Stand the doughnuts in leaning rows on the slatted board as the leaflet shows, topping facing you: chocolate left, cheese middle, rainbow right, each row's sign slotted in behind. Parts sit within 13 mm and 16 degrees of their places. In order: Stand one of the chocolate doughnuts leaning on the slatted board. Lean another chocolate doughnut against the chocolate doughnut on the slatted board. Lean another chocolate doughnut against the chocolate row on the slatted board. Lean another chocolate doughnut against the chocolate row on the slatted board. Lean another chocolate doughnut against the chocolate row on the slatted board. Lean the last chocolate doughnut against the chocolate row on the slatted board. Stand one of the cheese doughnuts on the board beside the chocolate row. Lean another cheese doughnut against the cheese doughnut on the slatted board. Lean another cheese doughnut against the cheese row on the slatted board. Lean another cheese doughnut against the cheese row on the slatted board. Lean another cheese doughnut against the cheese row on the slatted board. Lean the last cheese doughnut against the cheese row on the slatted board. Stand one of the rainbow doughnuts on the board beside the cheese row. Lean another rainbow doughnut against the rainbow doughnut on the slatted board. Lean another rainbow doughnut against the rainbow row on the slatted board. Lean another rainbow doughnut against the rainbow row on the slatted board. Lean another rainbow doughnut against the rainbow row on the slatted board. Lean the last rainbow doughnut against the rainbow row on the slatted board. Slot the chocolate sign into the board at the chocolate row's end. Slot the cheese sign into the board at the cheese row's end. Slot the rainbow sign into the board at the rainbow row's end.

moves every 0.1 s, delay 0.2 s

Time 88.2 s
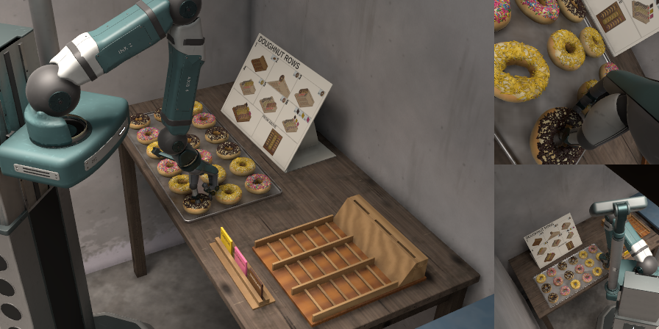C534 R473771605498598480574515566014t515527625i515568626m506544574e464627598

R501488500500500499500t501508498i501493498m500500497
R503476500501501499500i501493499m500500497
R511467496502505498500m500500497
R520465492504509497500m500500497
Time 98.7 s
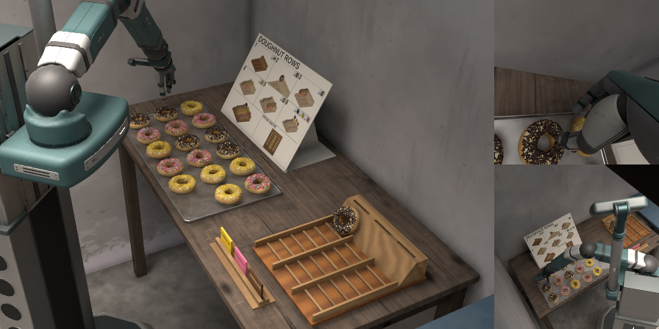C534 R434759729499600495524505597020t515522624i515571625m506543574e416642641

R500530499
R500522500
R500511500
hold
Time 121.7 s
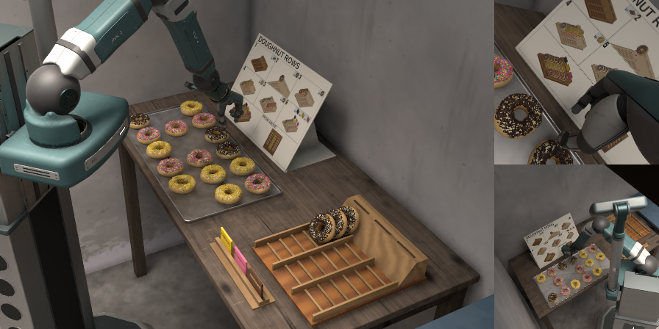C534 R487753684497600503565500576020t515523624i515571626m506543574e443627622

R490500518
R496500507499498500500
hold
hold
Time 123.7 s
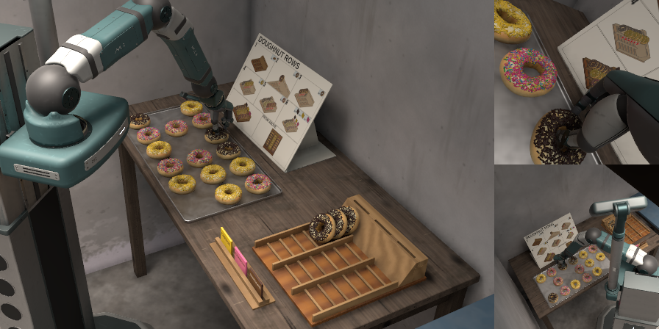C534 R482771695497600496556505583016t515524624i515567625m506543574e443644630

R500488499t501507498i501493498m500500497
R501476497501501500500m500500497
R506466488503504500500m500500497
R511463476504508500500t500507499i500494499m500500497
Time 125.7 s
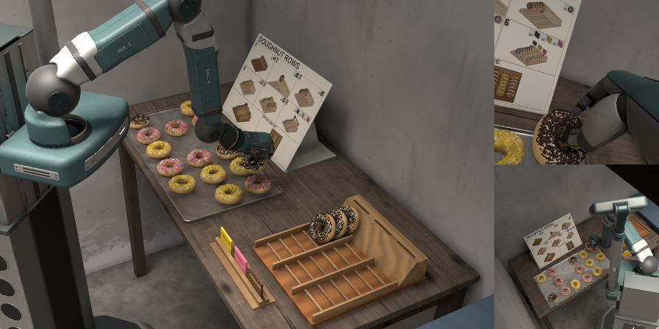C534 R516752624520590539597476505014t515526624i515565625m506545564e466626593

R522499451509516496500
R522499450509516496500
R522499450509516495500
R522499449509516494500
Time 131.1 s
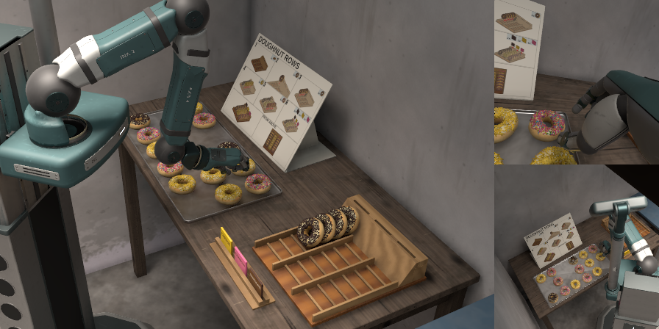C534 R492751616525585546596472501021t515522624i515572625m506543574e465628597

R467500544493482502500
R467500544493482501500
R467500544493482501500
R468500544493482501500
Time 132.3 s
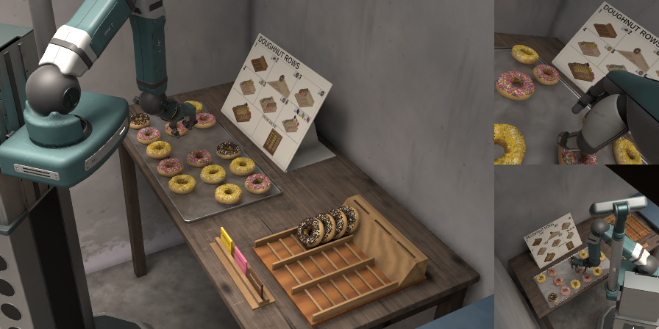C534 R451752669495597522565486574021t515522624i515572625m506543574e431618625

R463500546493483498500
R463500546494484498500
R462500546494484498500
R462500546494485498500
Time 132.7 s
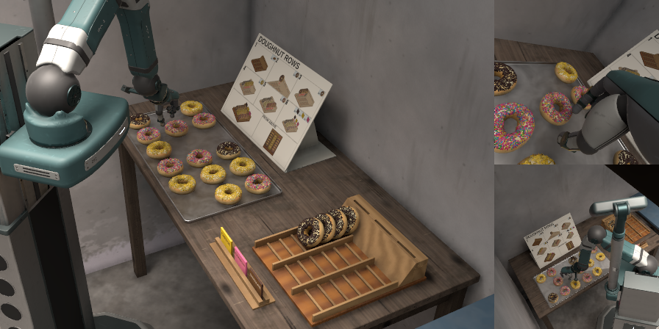C534 R435753690494599509543494590021t515522624i515572625m506543574e420619630

R463500545494486498500
R465500543494486497500
R469500538495488497500
R474500531497491498500
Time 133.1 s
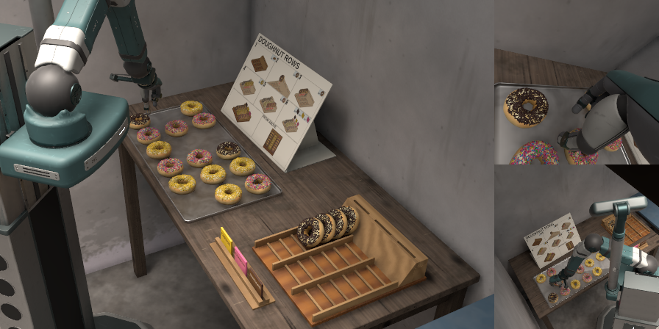C534 R420753708497600499522502597021t515522624i515572625m506543574e411624636

R482500520498494499500
hold
R498499502
hold
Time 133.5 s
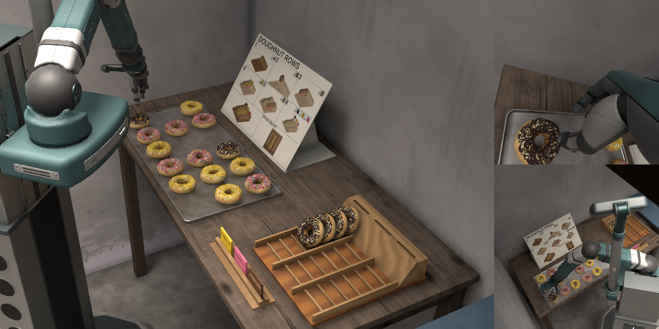C534 R413753717499600494513506599021t515522624i515572625m506543574e407628638

hold
R499511500
R499523500
R499532500
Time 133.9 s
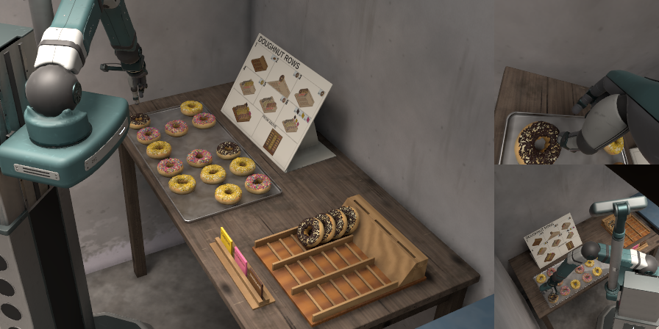C534 R413754717499600495513505599021t515522624i515572625m506543574e407629639

R499534500
R499529500
R500522499
R500512500
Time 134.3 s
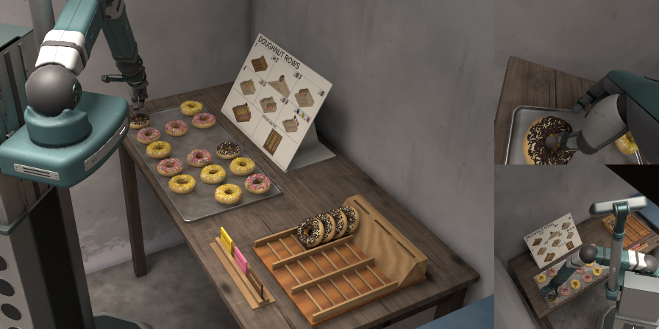C534 R412768717499600494513506599021t515522624i515572625m506543574e407640643

hold
hold
hold
Rt500505500i500495500
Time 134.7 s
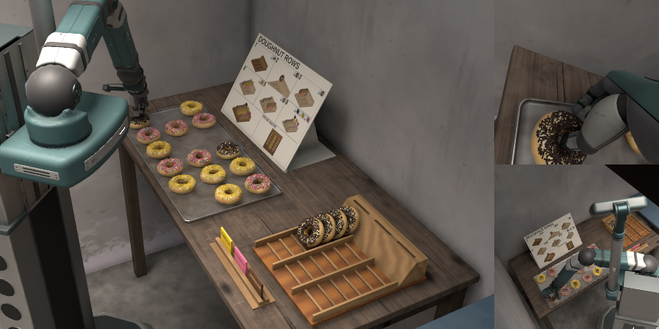C534 R412771717499600495513505599021t515522624i515572625m506543574e407643643

hold
Ri500495500
Rt500504500i500494500
Rt500501500i500498500
Rt500504499i500494498m500500499
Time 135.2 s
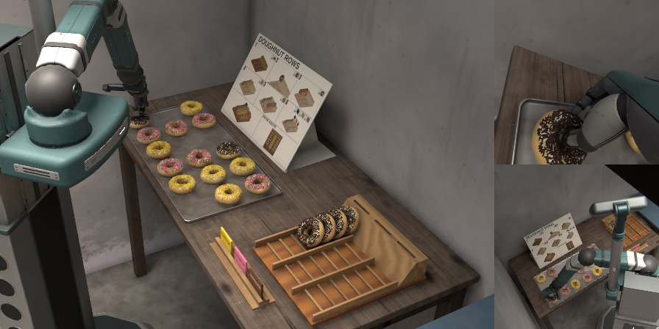C534 R413771717499600495513505599014t515526624i515567626m506543574e407643643

R501493499t500505499i501494498m500500497
R501481498t501507498i501493498
R506469492501502500500t501508499m500500497
R513463482503505501500m500500497
R522467471504509502500t500508499i501493499m500500497
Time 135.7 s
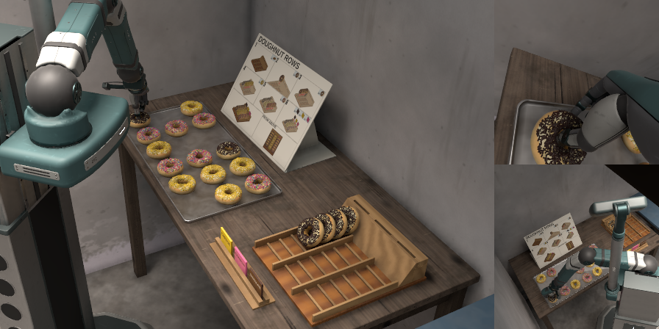C534 R413764716499600496514505599013t516526624i515566625m506543571e407636641

R530479462504512503500m500500497
R535490456505514503500t500507498m500500497
R536496454506515503500m500500497
R537498454506516503500
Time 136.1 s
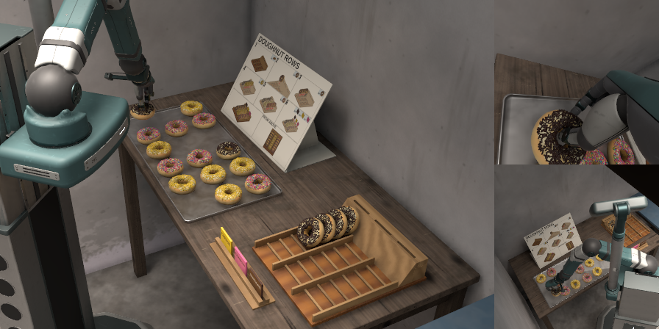C534 R424754702495600503529498596012t515527625i516566626m506544567e413623634

R537499453506517503500
R537500453506517503500
R537500453506517503500m500501499
R537499453506518502500
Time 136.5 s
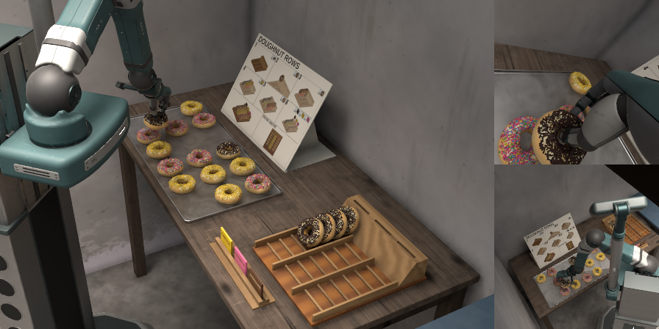C534 R439753683492599514551492586012t515527624i516565626m506543565e423619629

R537499453506518502500
R536500454507518502500
R535500454507518502500
R535500455507518501500
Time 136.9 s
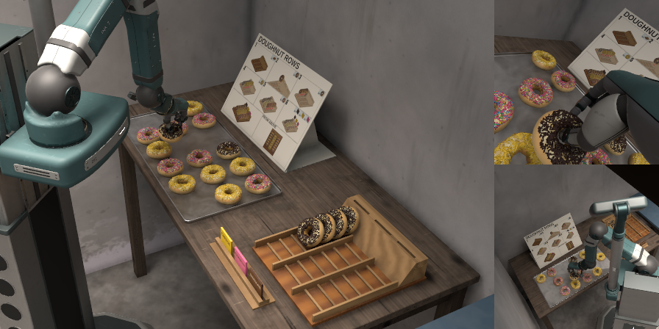C534 R451753667493597524569487571012t515527624i516565626m506544564e435619623

R535499455507518501500
R534500456506518501500
R533500456506518500500
R533500456507518500500
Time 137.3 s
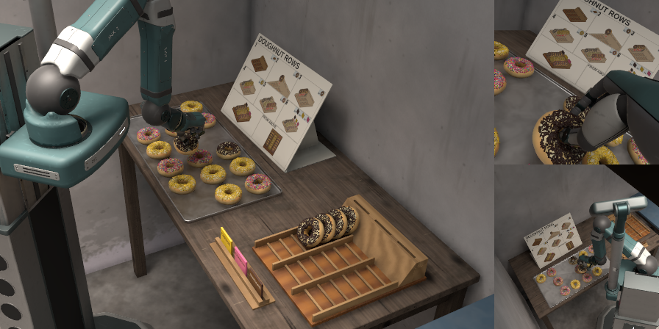C534 R467752647500593536587482546012t515528624i516565626m506544564e447621615

R533500456507519500500
R533500457507519499500
R532500457507518499500
R532500456507518499500
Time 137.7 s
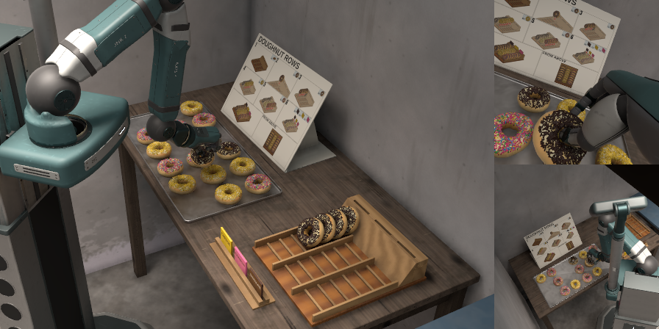C534 R480752630511589544596479520012t515528624i516565626m506544564e458625605

R533500455507518498500
R533500455507518498500
R533500454507518497500
R534499454508518497500
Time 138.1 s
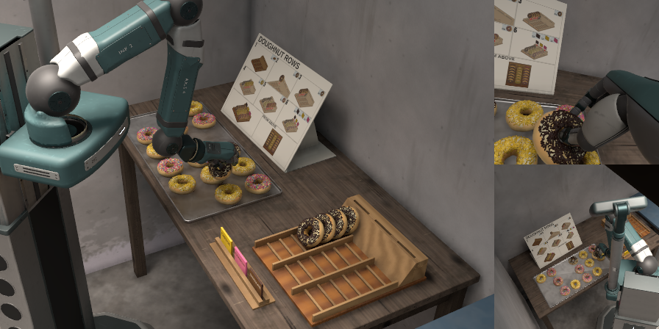C534 R494752613524584549597477492012t515528624i516565626m506544564e468629593

R534499453508518497500
R535499453507517496500
R534500452507517496500
R534500452507516496500
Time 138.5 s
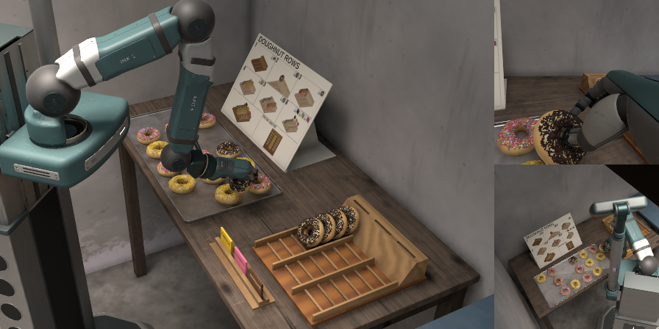C534 R506751597538578550592475469012t515528624i516565626m506544564e474632578

R534499453507515495500
R534499453507515495500
R534500453507514495500
R533502454506513495500
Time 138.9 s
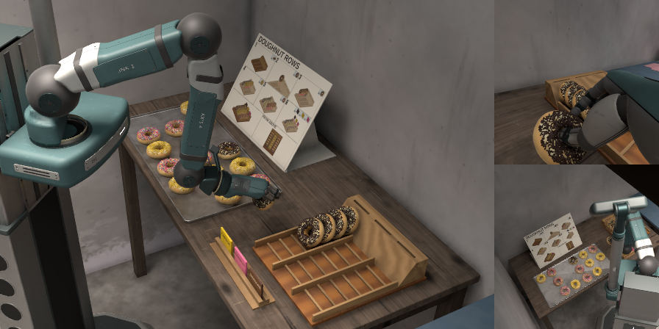C534 R521751578553570548581474447012t515528624i516565626m506544564e477636565

R531504457506511495500
R525507464505509496500
R519510473503507497500
R511510483502504498500
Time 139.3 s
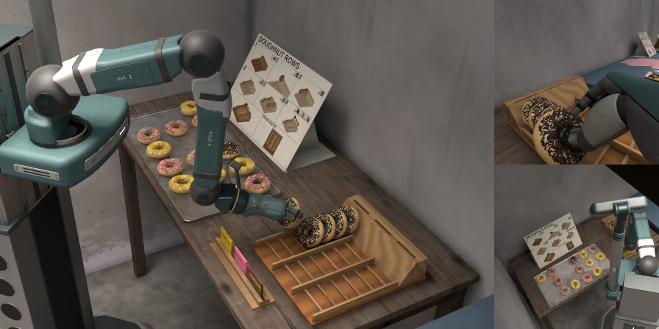C534 R535751561566561544568475431012t515528624i516565626m506544564e479641555

R504506492
hold
hold
hold
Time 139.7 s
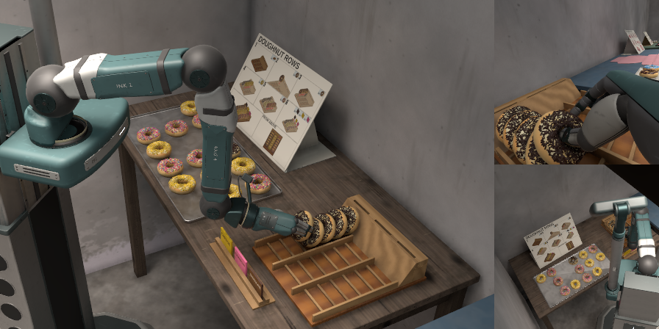C534 R539755555569559542564476428012t515528624i516565626m506544564e479645552

R500501499502501501500
R500502498504502502500
R499503498505502503500
R499504498505502503500
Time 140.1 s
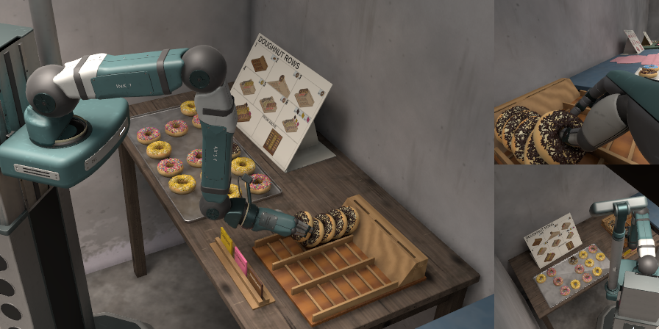C534 R539755555569558543564478426012t515528624i516565626m506544564e479645552

R499505499506502503500
R499507499506502503500
R499511499504502503500
R498514499502501502500
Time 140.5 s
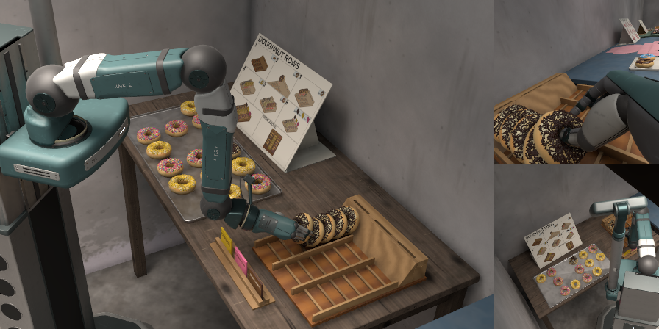C534 R539757554568558545562486423011t515528624i516565626m506544564e479645552

R498514499
R499513499
R499508499t502506499
hold
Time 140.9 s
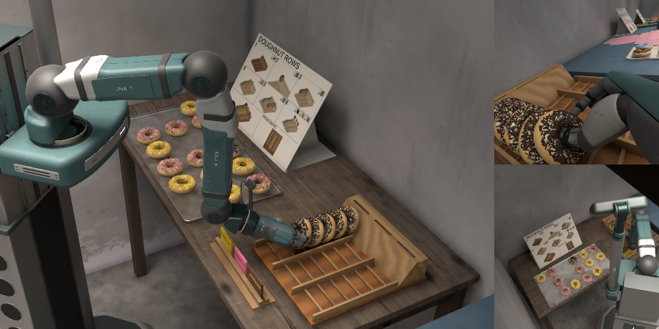C534 R538763554567558545562490422011t515528624i516565626m506544564e480650552

hold
hold
Rt500504499i500496499
Rt500501500i500499500
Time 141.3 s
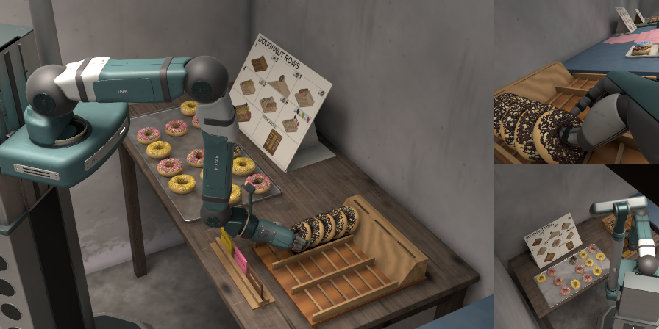C534 R538764554568558545562489422011t516528624i516565626m506544564e480651551

R500500500t500499500i500501500
Rt500497500i500503500
Rt500495500i500505500
Rt500494500i500506500m500499504
Rt500497500i500504500m500499507
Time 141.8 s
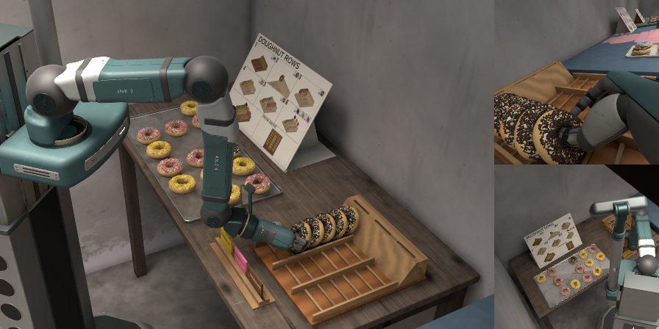C534 R538764554568558545562489422016t516525624i515568626m506544564e480651551

Rm500499507
R499499499m500500506
R492494496500501500500
R485486494
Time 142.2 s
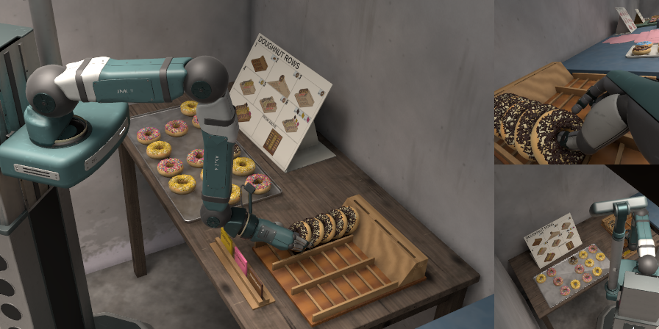C534 R538764554568558545562489422021t516522624i515572626m506543572e480650551

R481475502499499501500
R482468513496496503500
R484473528493491505500
R486483540491487506500
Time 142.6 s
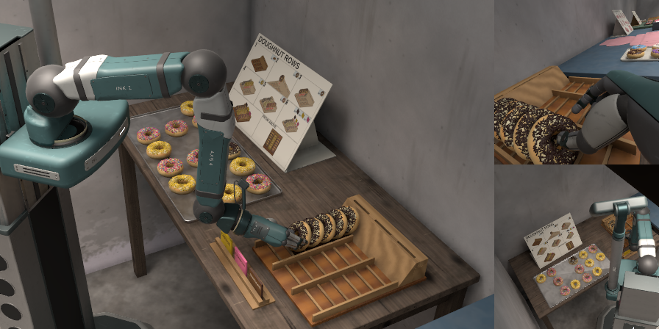C534 R532756554567559545562489422021t516522624i515572626m506543574e478640552

R488492545490485506500
R488497546490484506500
R488499546491484506500
R488499546491484506500
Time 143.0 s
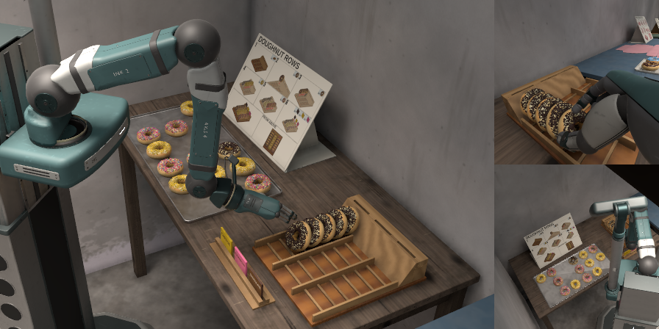C534 R525750569553571547576485436021t516522624i515572626m506543574e475631562

R488500545490484505500m500500501
R488500544490484505500
R488500544491484504500
R488500544491483504500
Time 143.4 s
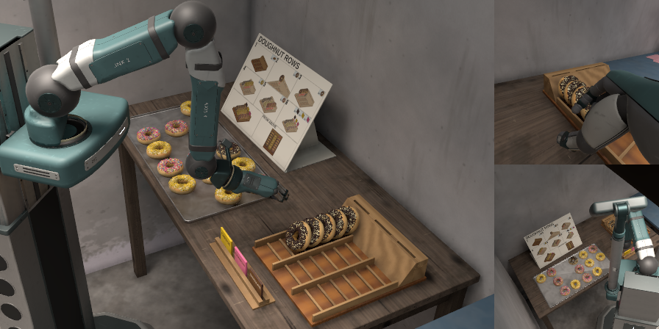C534 R519751589535582546590484460021t516522624i515572626m506543574e472626573

R488500544491483503500
R488500543491483503500
R487500543491483503500
R487500543491483503500
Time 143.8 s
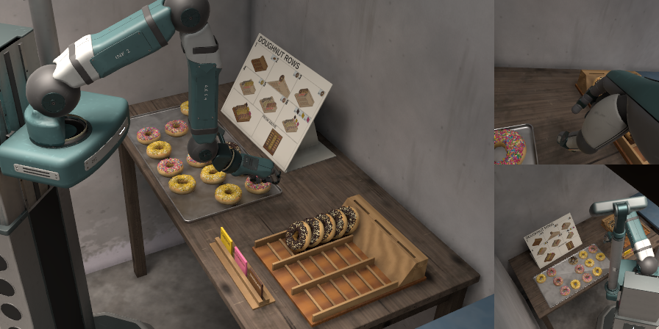C534 R514751606520589541598485485021t516522624i515572626m506543574e468622584

R488500543491483502500
R488500542491483502500
R487500543491483502500
R487500543491483502500
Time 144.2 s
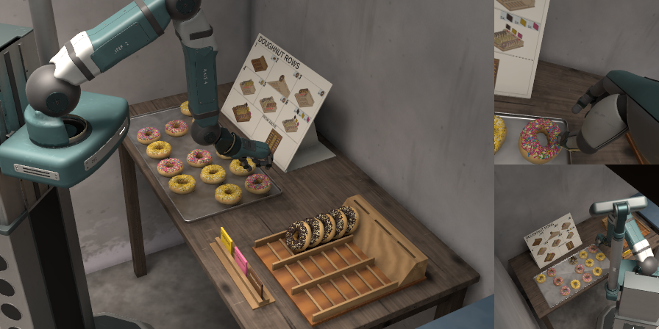C534 R509752621510594533599487508021t516522624i515572626m506543574e463620593

R487500543492483501500
R486501543492483501500
R486500544492483501500
R486500544491483501500
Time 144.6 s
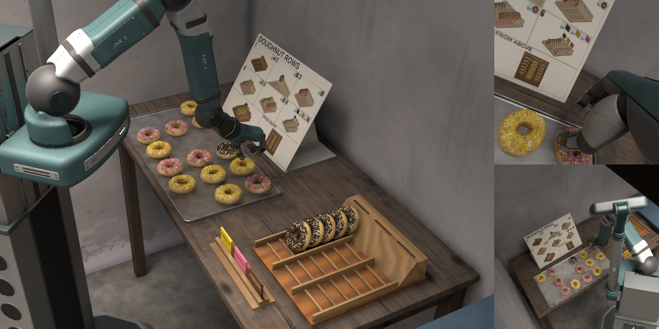C534 R504752637501598522594492533021t516522624i515572626m506543574e457619602

R486500543492483500500
R486501543492483500500
R486501542492483500500
R486501541492484500500
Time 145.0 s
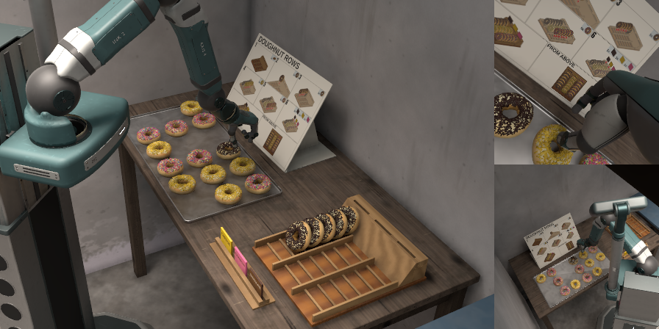C534 R498753654497600509583498555021t516522624i515572626m506543574e452620610

R488500534494487500500
R491500526496490500500
R495500514
R497500506500498500500
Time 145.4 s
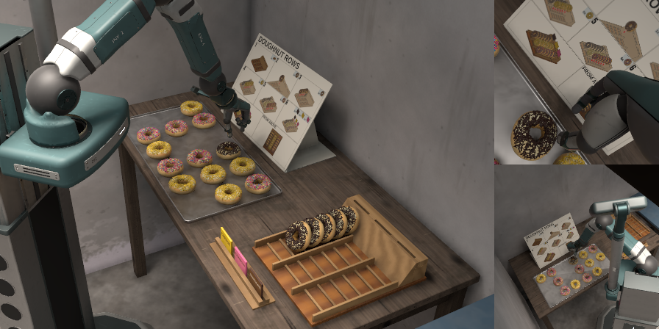C534 R493753669496600497570505571021t516522624i515572626m506543574e448623616

hold
hold
R500511500500500500500
R500523501
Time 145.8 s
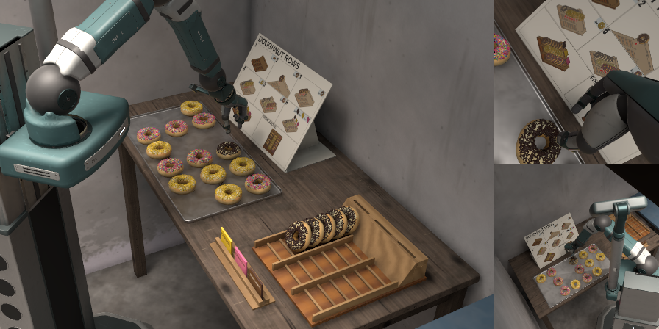C534 R492753672497600496568505574021t516522624i515572626m506543574e447623617

R500532501
R500534501
R500530500
R500522500
